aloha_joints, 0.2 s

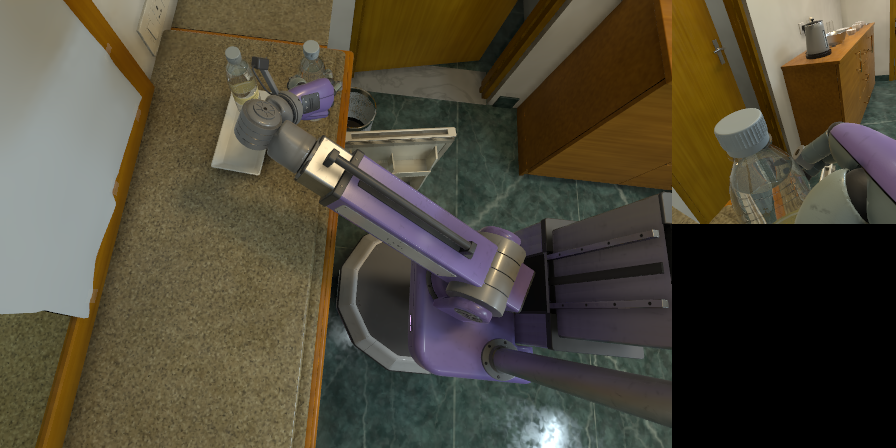R joints 22 106 42 117 105 -35, 441 -378 959, 17 -77 -62, -98 -21 -1, 52, tips 15 14 122, 23 82 124, 5 80 123, -8 28 65, -17 31 57. Torso joints 424. Camera 379 104 1613, -3 -25 -97, -99 -10 5
[0.393, 1.859, 0.042, 2.044, 1.840, -0.615, 0.56, 0.015, 0.014, 0.122, 0.023, 0.082, 0.124, 0.005, 0.080, 0.123, -0.008, 0.028, 0.065, -0.017, 0.031, 0.057, 0.424]

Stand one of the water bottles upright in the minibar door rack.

[0.476, 1.831, 0.032, 2.038, 1.879, -0.572, 0.40, 0.019, 0.050, 0.110, 0.022, 0.069, 0.124, 0.006, 0.059, 0.117, -0.008, 0.028, 0.063, -0.016, 0.031, 0.058, 0.424]
